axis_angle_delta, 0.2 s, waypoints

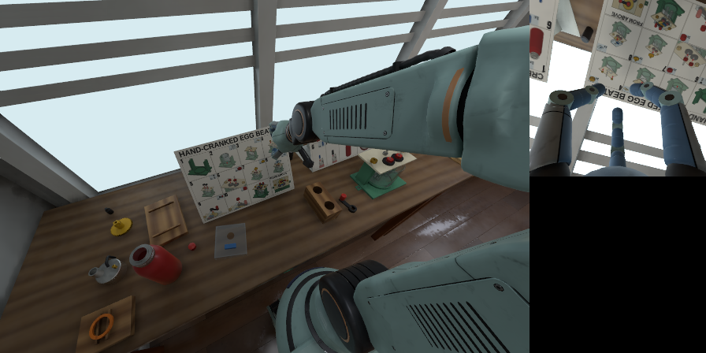R 435 -60 293, 67 -9 -73, 24 97 10, 41, tips 0 -29 146, 25 14 147, -25 14 147. Base. Head -25 50. Camera 38 176 666, 58 -27 -77, -42 -91 0

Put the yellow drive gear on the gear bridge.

position: 0.0 0.1 0.0; rotation: -0.96 0.02 -0.28 0.1; gripper: 4.2; thumb: 0.0 0.1 0.1; index: 0.0 0.0 0.0; middle: 0.0 0.0 0.0
base: 0.0 2.9 0.0
head: 0.1 0.1
